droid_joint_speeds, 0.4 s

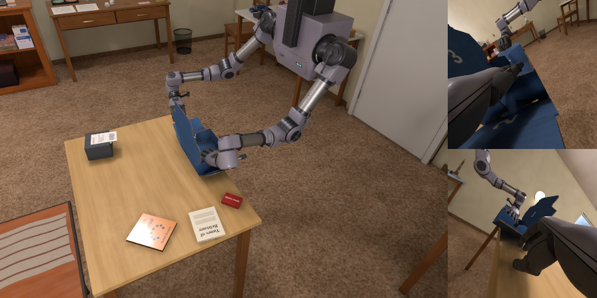R joints 25 27 62 97 -90 -91, 517 -276 789, 12 58 -81, 16 79 59, 26, tips 15 26 125, 22 68 125, 5 67 125, -13 68 122, -33 69 110. L joints 25 -3 77 46 -100 -73, 502 106 759, -12 -18 -98, -9 98 -17, 29, tips 57 -104 74, 30 -143 97, 5 -154 102, -20 -145 97, -44 -122 85. Torso joints 422. Base. Camera 970 992 1702, -38 -67 -64, -88 47 2

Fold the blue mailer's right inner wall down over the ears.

[-0.03, -0.07, 0.32, -0.02, -0.03, 0.25, 0.73, 0.000, 0.000, 0.000, 0.000, 0.000, 0.000, 0.000, 0.000, 0.000, 0.000, 0.000, 0.000, 0.000, 0.000, 0.000, 0.00, 0.00, 0.00, 0.00, 0.00, 0.00, 0.68, 0.002, 0.001, 0.001, 0.000, 0.000, 0.000, 0.000, 0.000, 0.000, 0.000, 0.000, 0.000, 0.000, 0.000, 0.000, 0.000, 0.000, 0.000, 0.000]
